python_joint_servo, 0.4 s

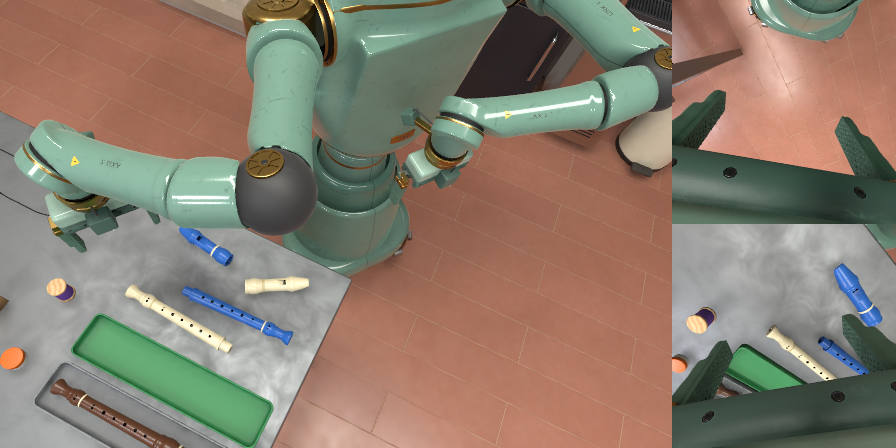R joints 113 20 95 121 58 89 14, 162 -579 150, 0 0 -100, 0 100 0, 110. L joints 104 1 -103 116 119 -89 140, 289 -47 112, -7 0 -100, 0 100 0, 110. Torso joints 288. Camera 585 -464 852, -35 28 -89, 46 88 9
right.servo_j([1.970, 0.349, 1.663, 2.110, 1.007, 1.561, 0.245])
right.gripper.move(0.110)
left.servo_j([1.823, 0.023, -1.791, 2.023, 2.077, -1.558, 2.436])
left.gripper.move(0.110)
torso.move(0.288)

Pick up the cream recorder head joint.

right.servo_j([1.983, 0.351, 1.650, 2.110, 0.992, 1.568, 0.241])
left.servo_j([1.817, 0.022, -1.794, 2.019, 2.075, -1.557, 2.433])
torso.move(0.282)
